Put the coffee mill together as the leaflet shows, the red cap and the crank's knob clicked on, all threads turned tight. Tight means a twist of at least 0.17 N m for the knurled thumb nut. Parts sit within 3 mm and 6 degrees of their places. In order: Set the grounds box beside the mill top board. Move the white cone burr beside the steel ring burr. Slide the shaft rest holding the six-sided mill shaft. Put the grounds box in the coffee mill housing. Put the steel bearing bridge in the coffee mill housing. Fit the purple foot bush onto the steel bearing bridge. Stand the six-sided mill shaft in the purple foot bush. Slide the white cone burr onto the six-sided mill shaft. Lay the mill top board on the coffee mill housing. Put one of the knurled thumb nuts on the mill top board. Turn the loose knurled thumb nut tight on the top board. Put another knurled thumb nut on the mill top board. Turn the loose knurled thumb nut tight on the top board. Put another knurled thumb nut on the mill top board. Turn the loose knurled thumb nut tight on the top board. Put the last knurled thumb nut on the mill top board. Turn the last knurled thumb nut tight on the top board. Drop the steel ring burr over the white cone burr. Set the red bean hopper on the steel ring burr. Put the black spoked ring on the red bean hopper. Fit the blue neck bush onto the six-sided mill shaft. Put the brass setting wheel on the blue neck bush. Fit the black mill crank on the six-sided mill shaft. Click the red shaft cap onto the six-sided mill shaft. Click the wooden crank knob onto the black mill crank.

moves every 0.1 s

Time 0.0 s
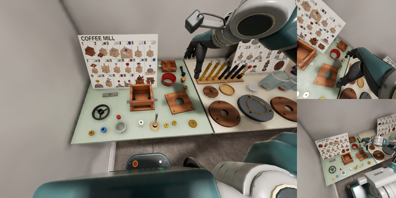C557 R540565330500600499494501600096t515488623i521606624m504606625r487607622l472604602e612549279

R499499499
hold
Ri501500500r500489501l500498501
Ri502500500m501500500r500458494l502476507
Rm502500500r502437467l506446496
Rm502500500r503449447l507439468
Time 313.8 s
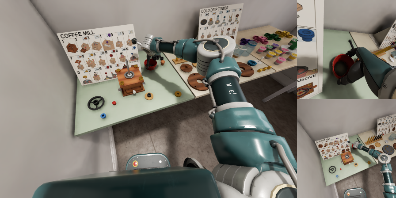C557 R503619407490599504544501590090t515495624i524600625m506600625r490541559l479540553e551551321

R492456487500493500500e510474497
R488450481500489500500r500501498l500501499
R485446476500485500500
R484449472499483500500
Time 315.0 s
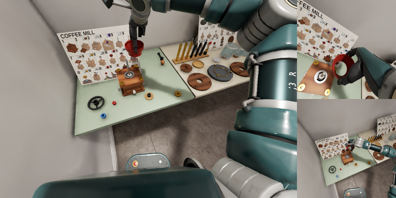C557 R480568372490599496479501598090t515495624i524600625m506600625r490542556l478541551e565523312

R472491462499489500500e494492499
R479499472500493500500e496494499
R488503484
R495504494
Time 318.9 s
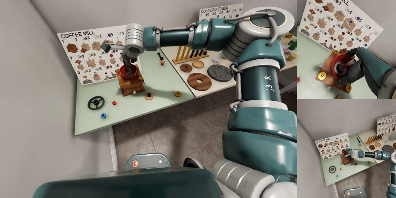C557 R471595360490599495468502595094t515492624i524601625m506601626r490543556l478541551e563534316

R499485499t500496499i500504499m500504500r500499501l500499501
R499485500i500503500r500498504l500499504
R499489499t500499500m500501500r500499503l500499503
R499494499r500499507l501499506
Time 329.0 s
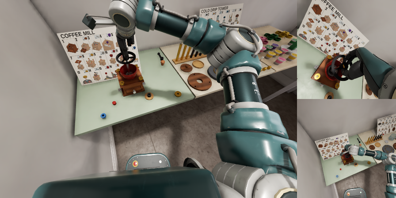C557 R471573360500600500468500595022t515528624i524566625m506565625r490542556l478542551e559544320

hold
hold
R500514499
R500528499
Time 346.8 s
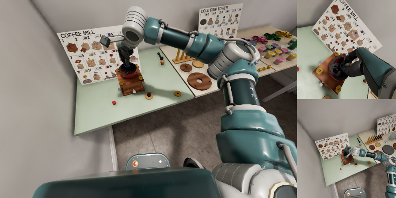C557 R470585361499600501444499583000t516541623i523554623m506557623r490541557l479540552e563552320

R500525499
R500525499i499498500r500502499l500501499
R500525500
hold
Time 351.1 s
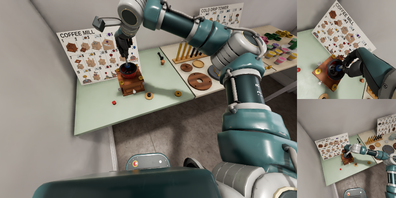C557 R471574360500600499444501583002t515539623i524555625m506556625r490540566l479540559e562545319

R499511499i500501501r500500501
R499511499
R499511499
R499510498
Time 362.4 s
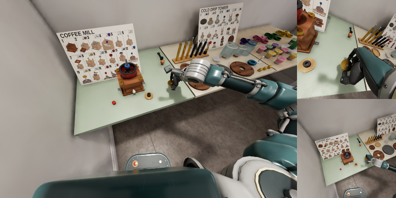C557 R530611348483598501505500600024t516520607i517573608m506545563r490542556l478542551e611564281

R457457509500509500500
R456459509500510499500
R454461509500510499500e457485547
R452463509500510500500e452482544
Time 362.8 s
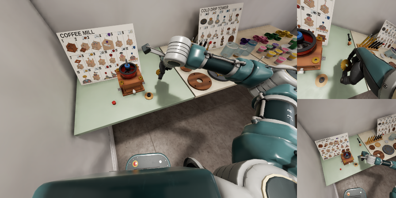C557 R512594352484599503519500598024t516520607i517573608m506545563r490543556l478542551e596561300

R451466509500510500500e448481540
R449469509500510500500
R447472509501510500500
R445476509501509500500
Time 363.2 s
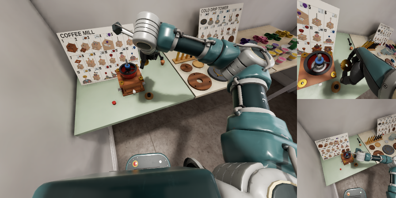C557 R491582357484599506533500594024t516520607i517573608m506545563r490543556l478542551e573553315

R443481509500508499500e440476519
R448487507500507499500e448474512
R459494505501505500500e457483507
R474500503e473496504
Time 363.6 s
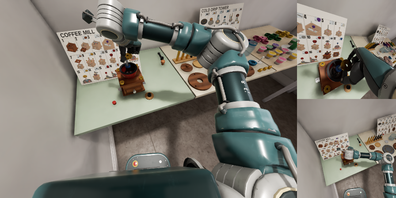C557 R473578360486599507541500591024t516520607i517573608m506545563r490543556l478542551e552544321

R489504501e488503502
R497504500e499502500
Re502503500
hold
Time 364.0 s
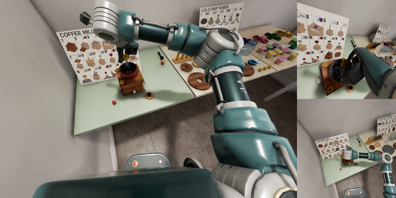C557 R471579361485599507541500591024t516520607i517573608m506545563r490543556l478542551e548545322

hold
hold
hold
R500500498501500503500
R500501498502500505500
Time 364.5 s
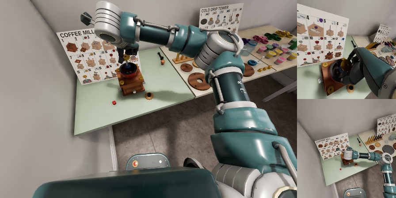C557 R471579360482598508541500591024t516520607i517573608m506545563r490543556l478542551e549546322

R500502499502500505500
R499502499501500502500
R499503499
R499504499
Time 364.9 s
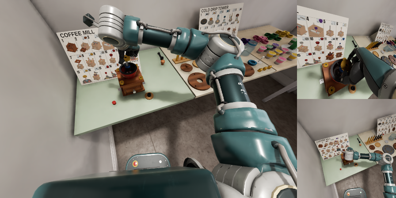C557 R471581360480597509541500591024t516520607i517573608m506545563r490543556l478542551e551547321

R499504499
R500504499
hold
R499502499
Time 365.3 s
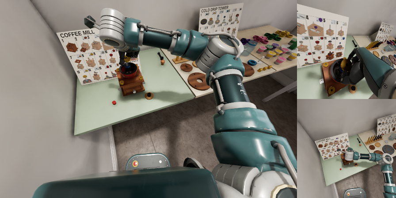C557 R471582361480597509541500591024t516520607i517573607m506545563r490543556l478542551e551548322

hold
hold
R499500499
R499506499
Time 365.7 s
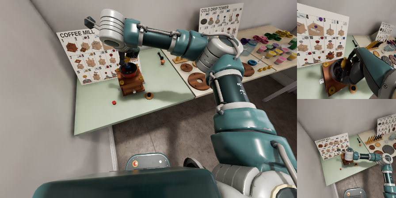C557 R471582360480597509541500591024t516520607i517573608m506545563r490543556l478542551e551548322

R499513499
R500518499
R500517499e502508500
R499513499t502507498i501494498e501505500
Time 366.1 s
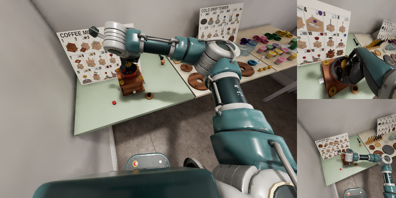C557 R471589361480598509541500591024t516520607i517573608m506545563r490543556l478542551e552552322

R498506498t501504498i500496499e500501500
R499502498t501503499i500497500m500500501r500500501l500500501
Rt500504499i500496499
Ri501494499
Rt500505499i501493498m500500499r500500499
Rt500504499i501495499m500500499r500500499
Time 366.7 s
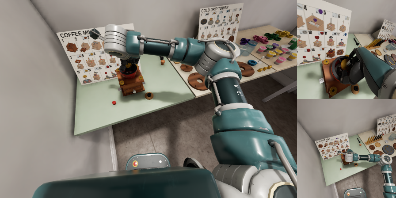C557 R471590360480597509541500591024t517520606i516573608m506545563r490543556l478542551e552552322

Rt500502500i500498500m500500499
Rt500499500i500501500m500500501r500500501
R499499499i500502500
R499497499t499498500i500502500
R499493499t499497500i499502500
R499486499t499495502i499504501m500500502r500499501l500499501
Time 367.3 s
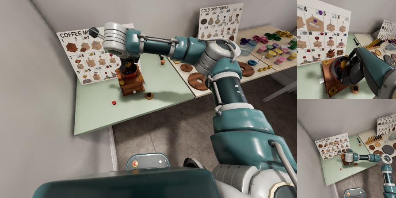C557 R471589360480598509541500591028t516517607i516576608m506545564r490543557l478542552e552552322

R499473499m500499505r500499502l501498503
R499463499m500499507r500497504l500499502
R499470499m500499507r500497504l501499506
R499484499m500500505r500497504
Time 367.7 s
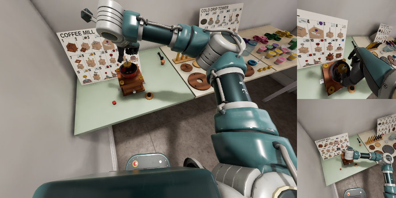C557 R471577361480597509541500591032t516514608i515579609m506543572r490540562l478539556e551546322

Rr500500502
R499498499r500500502l500500502
Rm500500501
Rr500500502
hold
Rr500501501
Rr500501501
hold
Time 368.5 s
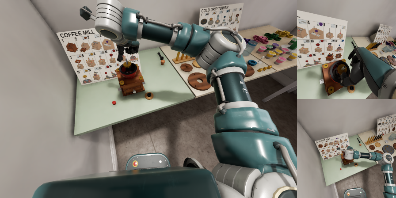C557 R471576361480597509541500591033t516514608i515579609m506543574r490540566l478539559e551545321

hold
Rt500499503i500503505m500500504
Rt502492511i502511513m499505523
Rt501483515i503520515m498523542
Rt500478511i505521509m498555544
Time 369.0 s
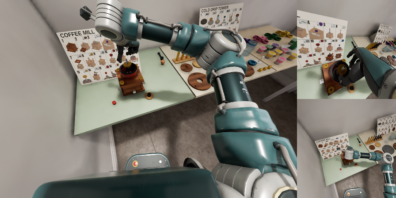C557 R471576361480597509541500591059t517502622i517597624m504555608r490540566l478539559e551545321

Rt498482504i506510503m499552528
Rt498492500i506505500m503537508
Rt499497499m502517500
hold
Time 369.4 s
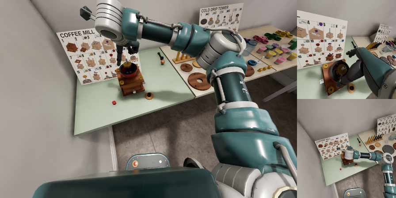C557 R471576361480597509541500591096t515489623i524604625m506604626r490540566l478539559e551545321

B501500500
B507498508
B517493522
B530488539
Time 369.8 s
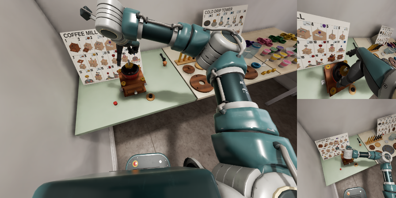C557 R471576361480597509541500591096t515488623i524604625m506606625r490540566l478539559e552546321

B541484551
B547482558
B547482559
B542484554
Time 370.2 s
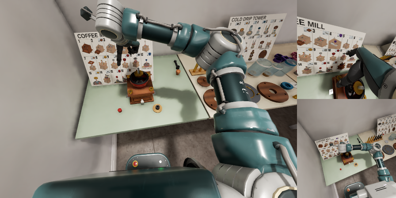C557 R471577361480598509541500591096t515488623i524604625m506606625r490540566l478539559e551546317

B533488543
B522492528
B509497512
hold
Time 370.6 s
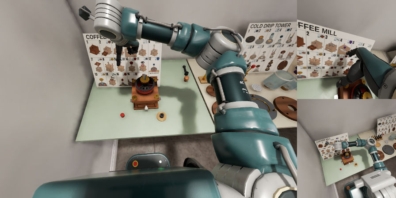C557 R471576360480598509541500591096t515488623i524604625m506606625r490540566l478539559e550545320

hold
hold
R500501502
hold
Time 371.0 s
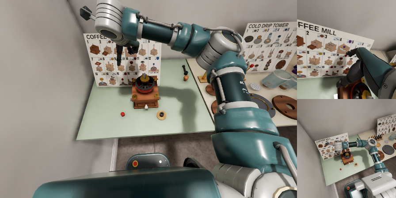C557 R471576361480598509541500591096t515488623i524604625m506606625r490540566l478539559e551545321

hold
hold
hold
hold
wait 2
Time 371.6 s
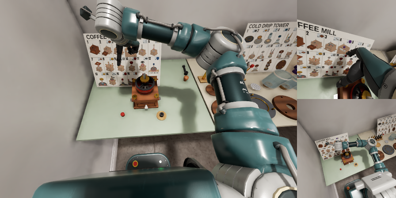C557 R471576361480597509541500591096t515488623i524604625m506606625r490540566l478539559e551545321

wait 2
R502500499t500502501i500499500
R513499501t500511502i500494501m500494500
R528498503t500516501i500489500m500489500
R544500506500503500500m500489500
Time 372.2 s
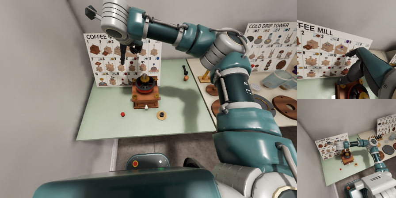C557 R477576361480597509541500591085t515498625i524596627m506600625r490540566l478539559e556546321

R554503509499506499500t500509500i500496498m500488500e542504489
R557508512499513498500t500510500i500494499m500488500e538503488
R555511514499519497500t500514500i500489500m500488500e528503490
R553514515498524496500t500512500i500488500m500488500e521495491
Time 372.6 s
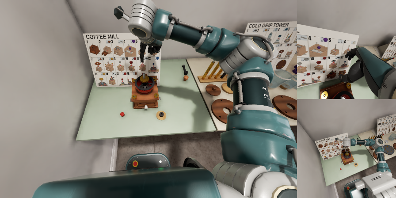C557 R496578365482598511552500585064t515509625i524589625m506587626r490540566l478539559e571547316

R552516517497527496500t500510500i500488500m500488500e515486492
R552519517497529497500t500502500i500490500m500495500e510481493
R552520518497530497500t500502500i500495500m500495500e506486495
R551522518496531497500t500499500i500499500m500499500e501491498
